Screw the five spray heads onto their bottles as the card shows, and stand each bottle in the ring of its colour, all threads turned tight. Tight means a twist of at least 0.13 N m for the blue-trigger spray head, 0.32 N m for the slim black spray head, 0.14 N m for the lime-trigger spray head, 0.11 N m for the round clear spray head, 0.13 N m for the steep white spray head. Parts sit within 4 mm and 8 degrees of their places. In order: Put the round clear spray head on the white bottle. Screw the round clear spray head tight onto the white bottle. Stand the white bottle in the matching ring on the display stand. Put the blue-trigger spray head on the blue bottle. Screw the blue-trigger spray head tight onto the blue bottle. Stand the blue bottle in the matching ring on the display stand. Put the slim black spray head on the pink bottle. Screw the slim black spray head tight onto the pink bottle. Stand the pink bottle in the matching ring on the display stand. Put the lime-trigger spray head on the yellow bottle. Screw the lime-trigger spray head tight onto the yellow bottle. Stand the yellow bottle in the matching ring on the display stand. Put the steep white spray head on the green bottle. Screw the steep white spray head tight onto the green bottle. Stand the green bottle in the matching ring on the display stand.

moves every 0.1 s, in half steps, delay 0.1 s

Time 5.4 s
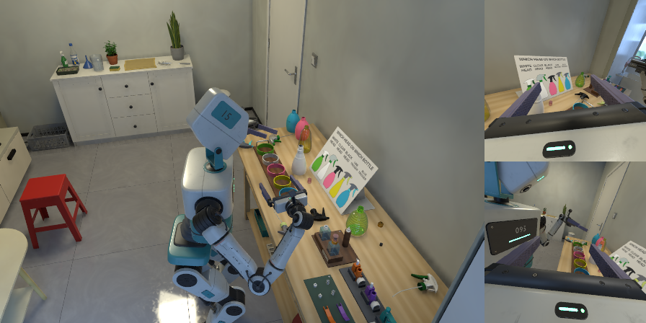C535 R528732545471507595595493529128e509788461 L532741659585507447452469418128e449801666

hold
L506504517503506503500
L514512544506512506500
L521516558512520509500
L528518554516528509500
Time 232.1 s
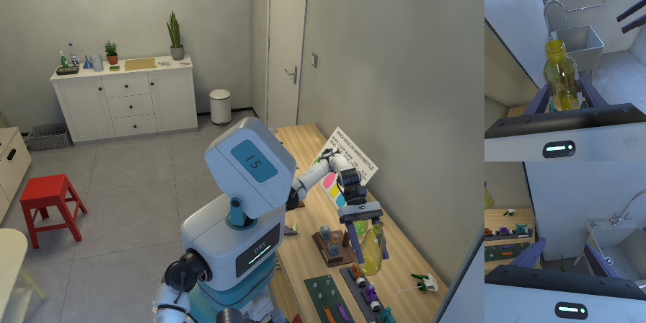C535 R546718350582557497496500400099e444734333 L595717429518556419403500478069e583709553

B503500583
R500500500 B504500584
B504500585
B504500585
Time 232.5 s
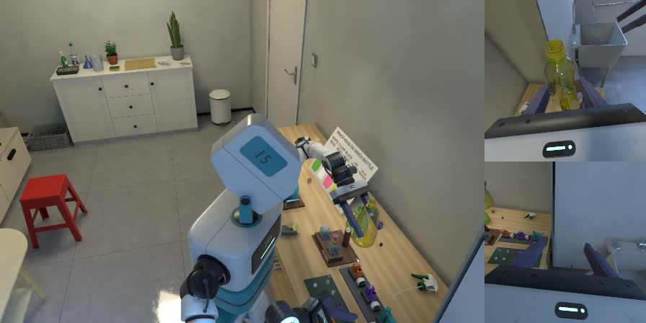C535 R573717369580557517521500402099e479734327 L600717458538556426411500454069e558708575

B504501585
B504501585
B504500584
B504500583
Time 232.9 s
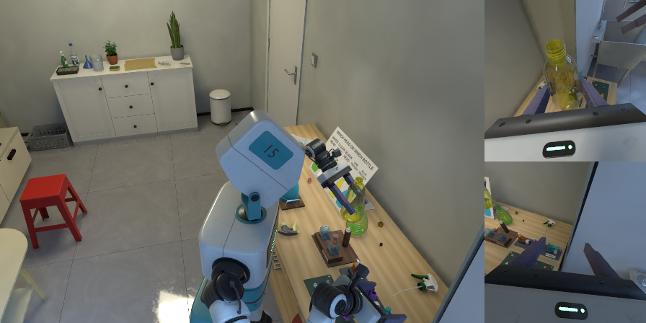C535 R595718395573557538546500411099e515734330 L598717488556556439426500433069e527708590

B504500581
B504500579
B503500577
B503501574
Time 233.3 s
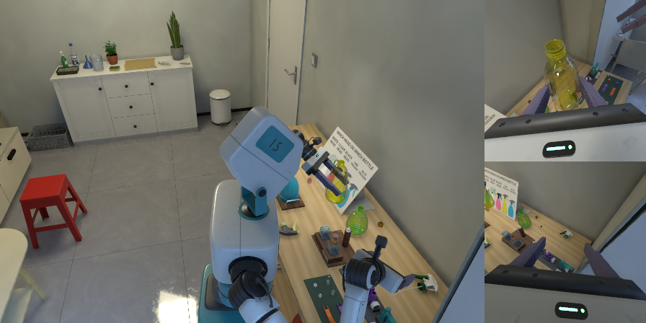C535 R609718425561558554566500425099e548734341 L589717516569556454445500416069e495708597

B503501571
B503500568
B503500565
B503500561
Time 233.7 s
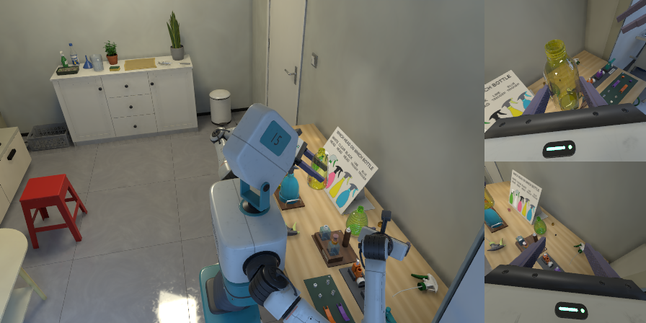C535 R615718453548558566581500442099e573734358 L576717537578556471465500406069e466708596

R499498498 L500500500 B503500556
B502500552
R501500497 B502500547
B502500542
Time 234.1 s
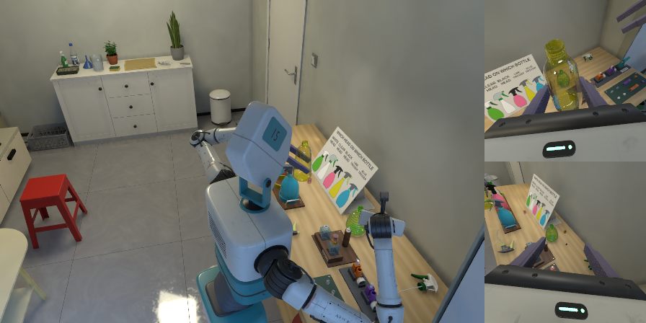C535 R615717475536558574590500457099e590734375 L562717552582556485481500402069e444709591

B502500537
L502500499 B502500533
B501500527
B501500521
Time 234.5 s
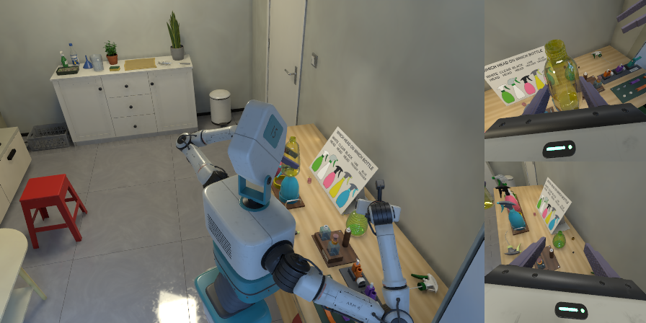C535 R613717491527557577595500468099e600734388 L551717560583556494493500400069e430710585

R499500498 B501500516
R501500497 L501500497 B501500511
hold
hold
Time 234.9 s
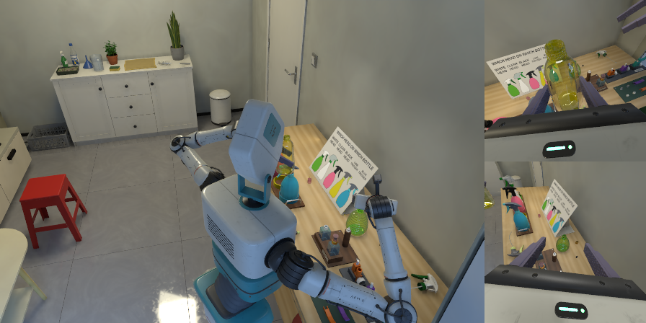C535 R612717497523557579596500473099e604734394 L546717564583556499498500400069e425711583

L500500500
hold
hold
R490508508499490492495 L490470508500508500500
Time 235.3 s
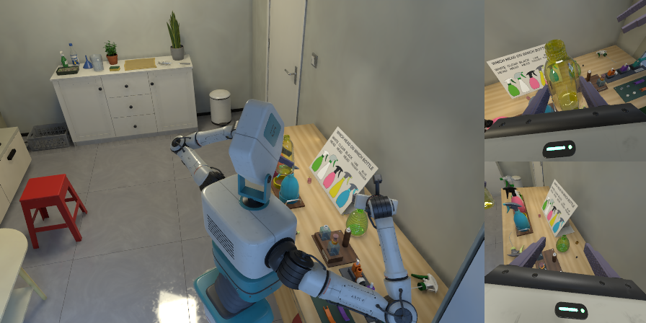C535 R612717497523557579596500473099e604734394 L546717564583556499499500400069e425711583

R479516518498478484500 L478438516500514500500e513512508
R472522523500472481495 L469428539500504500500e513512508
R473524525501470480495 L466438559500492500500e500498500
R472522523501470478500 L468464558500492500500e456462471
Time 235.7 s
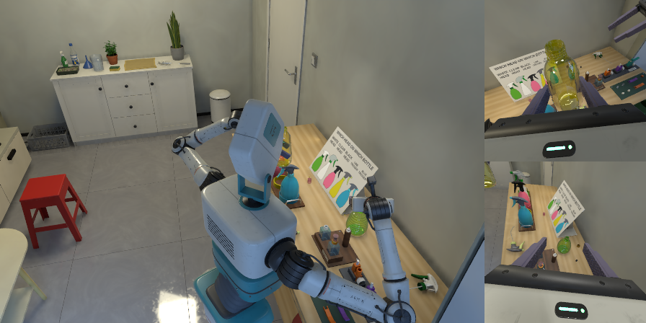C535 R608720500517556581598490486094e603737394 L542707568583556495494500400069e426712584

R471522521499470479500 L472490546500494500500e435446451
R471522521499470479500 L483496530e455464463
R472524523499472479500 L495500510
R473524525499472479495 L501502502
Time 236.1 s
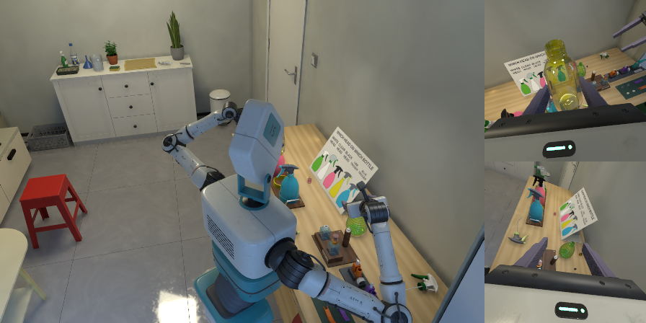C535 R602725505507554584596474508089e602741395 L537702578583556498498500400069e417704577

R472524523499470479500
R471524521499470479495
R471524521501470478500
R473524520501470478495
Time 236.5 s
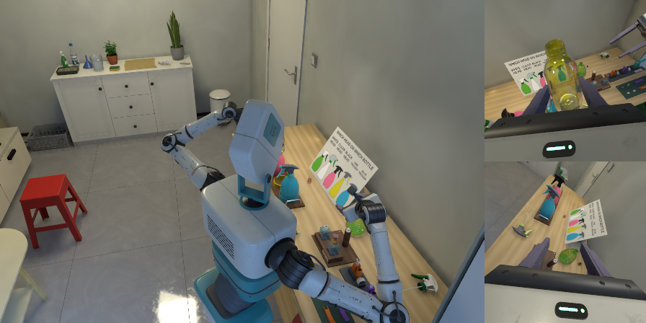C535 R596731510497554584587459529079e602744398 L537702578583556499498500400069e417704577

R473524520499470479500
R471524521499472479495
R471524521499472479500
R471524521499470479495
